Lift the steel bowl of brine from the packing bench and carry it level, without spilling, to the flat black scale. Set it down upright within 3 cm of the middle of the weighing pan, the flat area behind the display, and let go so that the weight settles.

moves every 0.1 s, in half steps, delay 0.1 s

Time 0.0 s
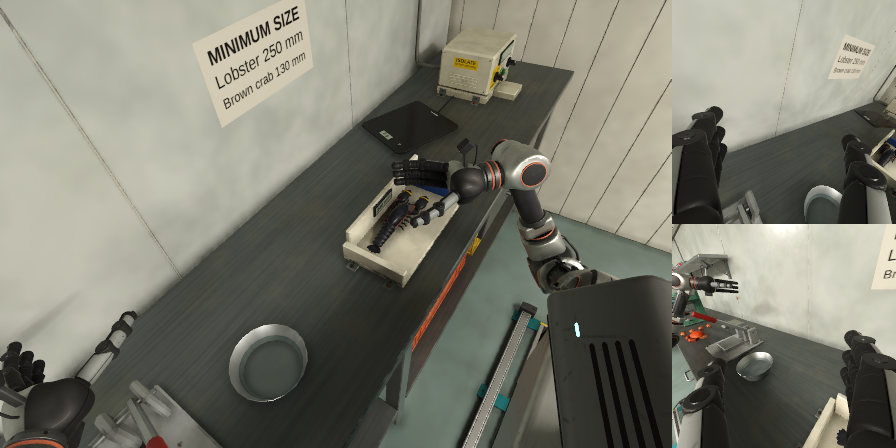C547 R525631390401513489489502599126t500425645i523574647m500574647r477574647e617698386 L395618311472520594594489531126t500576645i523426647m500426647r477426647e427671208

hold
R497502503498500499500t500506500i500494500m500494500r500494500
R491508505495502496500t500511500i500489500m500489500r500489500 L503500499
R480516507492504494500t500511500i500489500m500489500r500489500 L506500496
R467524510487506490500t500509499i500490499m500490499r500490499 L507500494
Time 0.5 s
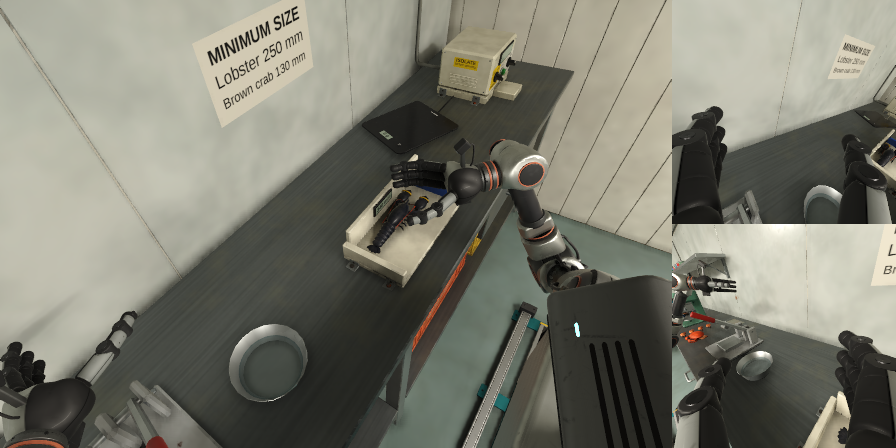C547 R523632391402515489490505599116t500432646i523565647m500565647r477565647e617698387 L395618311472520594594489531126t500576645i523426647m500426647r477426647e427671208

R455532514480508485500t500507499i500489499m500489499r500489499 L509500493
R444542513475508483500t500506500i500489500m500489500r500489500 L513500490
R437548510471510481500t500506500i500488500m500488500r500488500 L515502489
R436548503470512479500t500507500i500487500m500487500r500487500 L519500486
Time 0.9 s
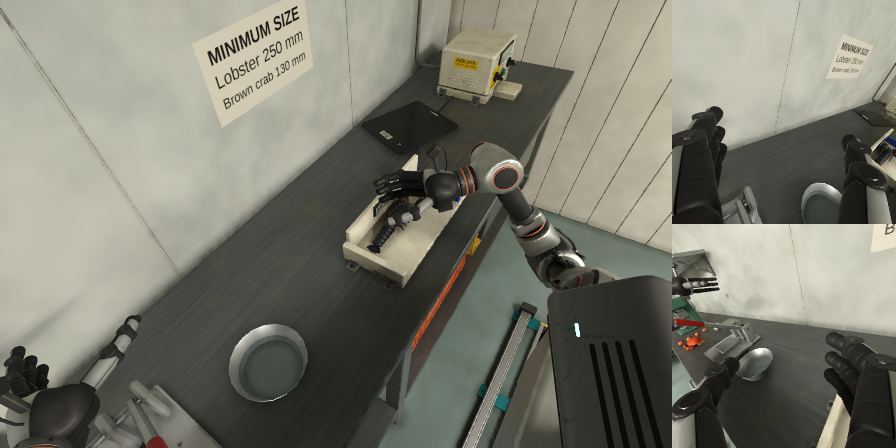C547 R513640394403524491497522597095t500440645i523552647m500552647r477552647e617695389 L398618309472520594594489531126t500576645i523426647m500426647r477426647e428671206

R434548496470512479500t500508500i500488500m500488500r500488500 L521498485
R437548489470510479500t500509500i500488500m500488500r500488500e460486522 L522500483
R439550481470510479500t500510499i500488500m500488500r500488500e451494518 L523502482
R440550477470512479500t500510500i500488500m500488500r500488500e446498514 L525500482
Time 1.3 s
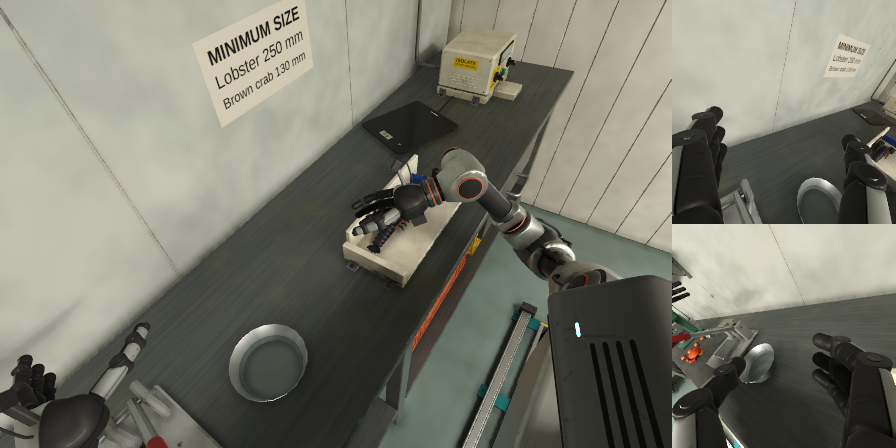C547 R499651392407537492510544589072t500448645i523538647m500538647r477538647e611690395 L403618306472520594594489531126t500576645i523426647m500426647r477426647e428672203

R443548470470512479500t500511500i500488500m500488500r500488500e441500510 L525500482
R447546462472510479500t500511500i500495500m500495500r500495500e438506504 L526500480
R451548457472510479500t500511500i500495500m500495500r500495500 L526500480
R453550452470510479500t500512500 L526500480
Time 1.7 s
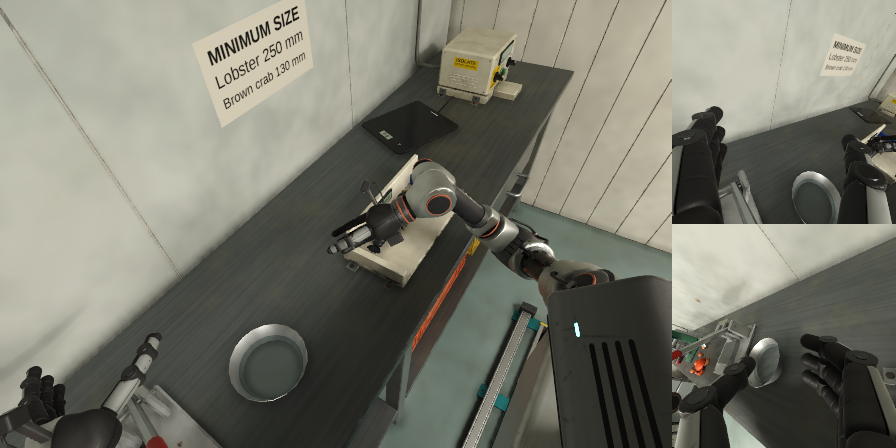C547 R486663385414549490525560576049t500460645i523527647m500527647r477527647e598691397 L408618302472520594594489531126t500576645i523426647m500426647r477426647e429672198

R457550447470510479500t500512500 L525500482
R461550444470510479500t500504499i500497499m500497499r500497499 L524500484
R465550440470510479500t500513496i500492498m500492498r500492498e442524473 L524500484
R467550434472510479500t500504500i500501500m500501500r500501500e444528468 L521500485
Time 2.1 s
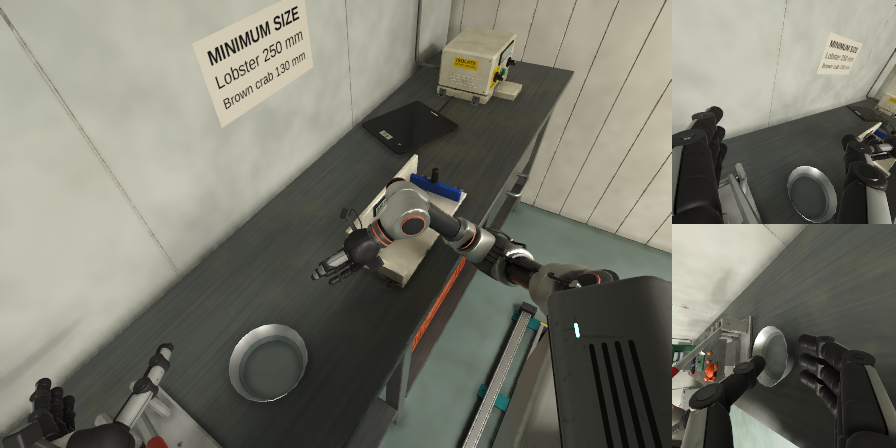C547 R477674373421559483541571558036t500470645i523524646m500524646r477524646e585695395 L414618298472520594594489531126t500576645i523426647m500426647r477426647e430672194

R473552430472510479500t500509499i500497500m500497500r500497500 L519500486
R478552430472510479500t500499501i500504501m500504501r500504501 L516500487
R483546437474510480500t500498501 L515500491
R488536445478508484500t500497501 L511500494
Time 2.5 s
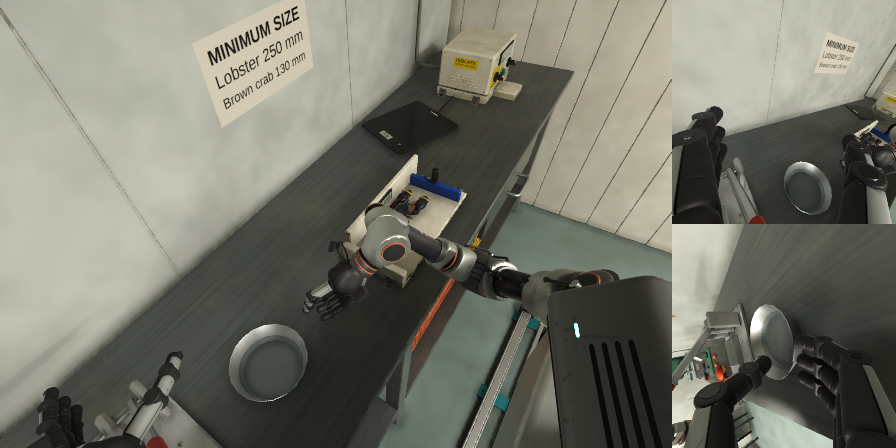C547 R471686358429566475556574538028t500476644i523522646m500522646r477522646e574701387 L418618295472520594594489531126t500576645i523426647m500426647r477426647e431672191

R493526460485506489500 L507500494
R496518472491504492500 L504500495
R499508487495502496500
R500502496498500499500 L502500501
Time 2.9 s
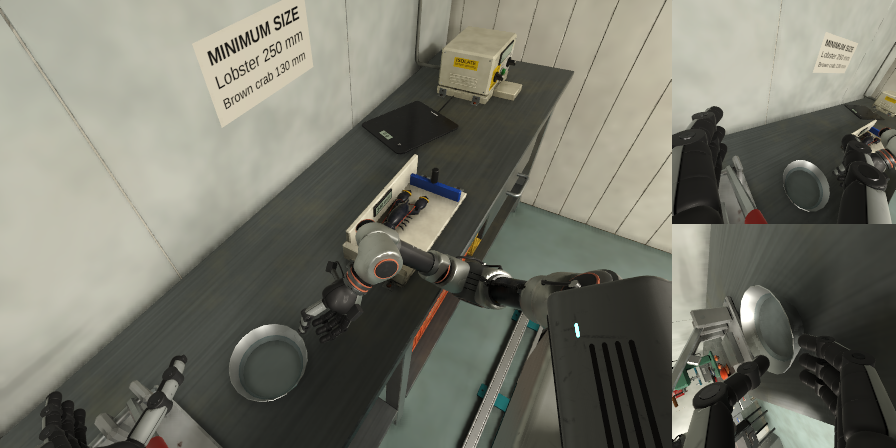C547 R470691350434569471563572528032t500474645i523524646m500524646r477524646e570704382 L419618294472520594594489531126t500576645i523426647m500426647r477426647e432672189

hold
hold
Rt500501500
R496508498t500505500i500496500m500496500r500496500
R490518498
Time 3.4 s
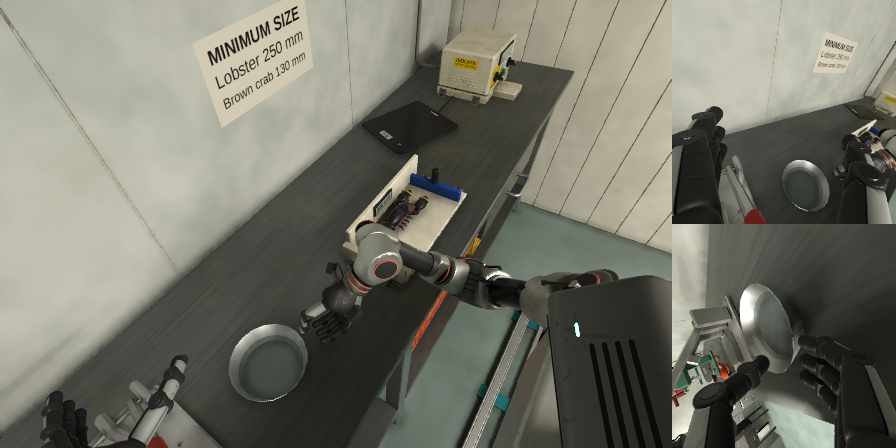C547 R470691350434569471563573528032t500474645i523524646m500524646r477524646e570705382 L419618294472521594594489531126t500576645i523426647m500426647r477426647e432672189

R483536495t500505500i500495500m500495500r500495500e501516481
R478550491t500505500i500495500m500495500r500495500e505522474
R477556488t500505500i500496500m500496500r500496500 Le500504506
R479554489t500505500i500495500m500495500r500495500
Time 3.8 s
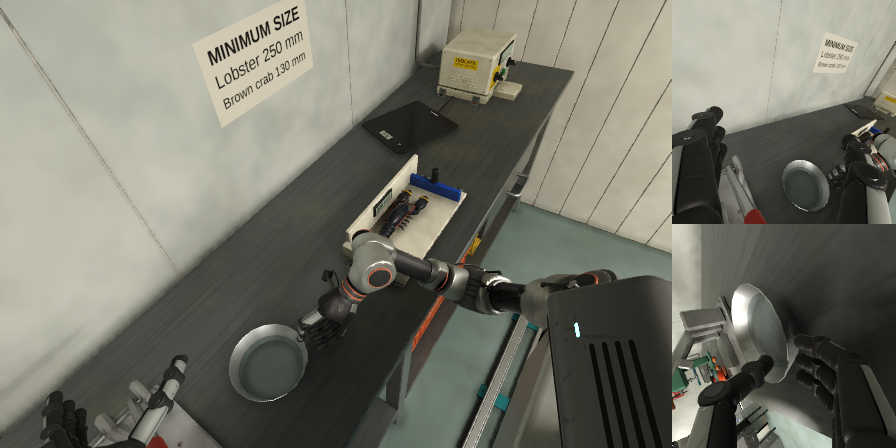C547 R466698348434569471563572528022t500480645i523519646m500519646r477519646e571708378 L419618294472521594594489531126t500576645i523426647m500426647r477426647e432672189

R483542493t500505500i500495500m500495500r500495500 L500500500
R489524495t500505500
R496512498t500505500i500495500m500495500r500495500
Rt500505500i500495500m500495500r500495500
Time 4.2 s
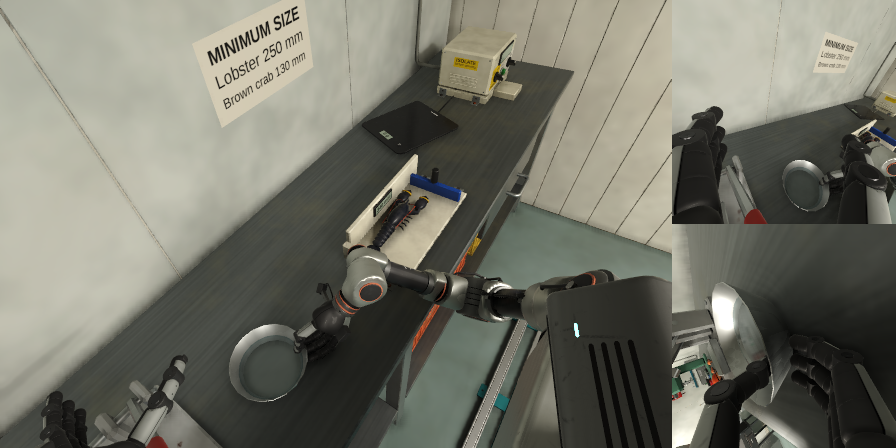C547 R462707347434569471563572528011t500485645i523514646m500514646r477514646e571710375 L419618294472521594594489531126t500576645i523426647m500426647r477426647e432673190

R500500500t500502500i500495500m500495500r500495500
Rt500499500i500495500m500495500r500495500
Ri500495500m500495500r500495500
Rt500501500i500498500m500499500r500498500
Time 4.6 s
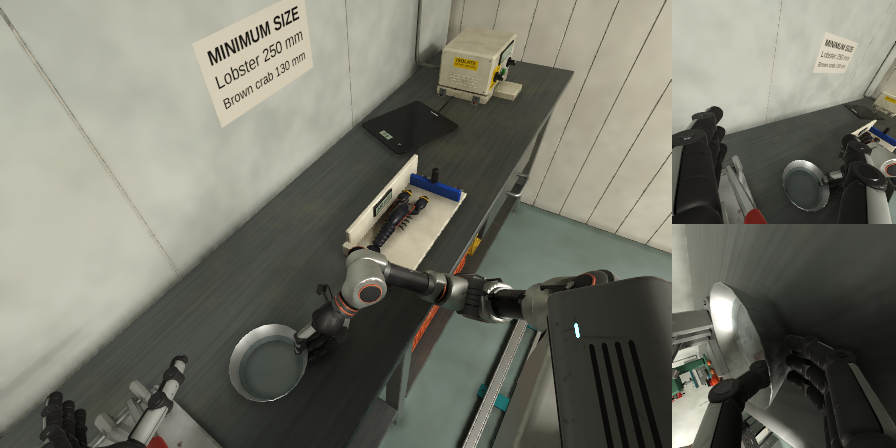C547 R462708347434569471563572528004t500487645i523509647m500509647r477509647e571711375 L419618294472520594594489531126t500576645i523426647m500426647r477426647e432673190

Rt500513495i500496498m500495498r500496498
Rt500523488i500491495m500490495r500491495
Rt500529482i500487493m500485492r500487493
Rt500526484m500483492
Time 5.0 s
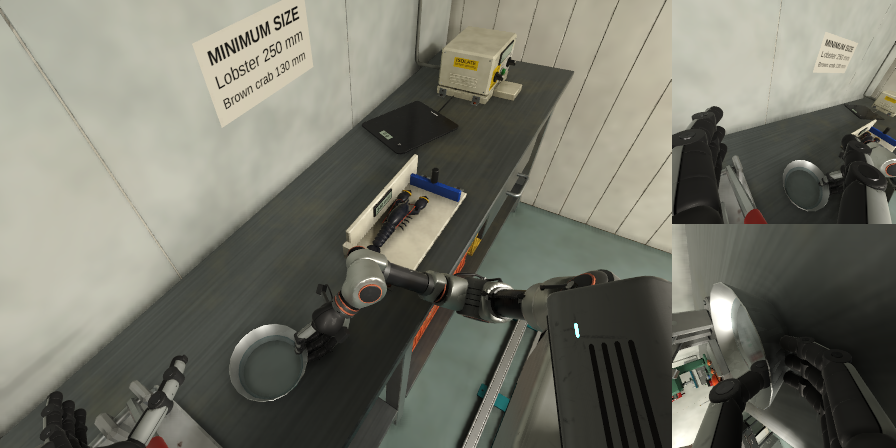C547 R462708347434569471563572528001t500490644i523504645m500509647r477504645e571711375 L419618294472520594594489531126t500576645i523426647m500426647r477426647e432673190

Rt500526484m500483492
hold
R500498500
R500492500
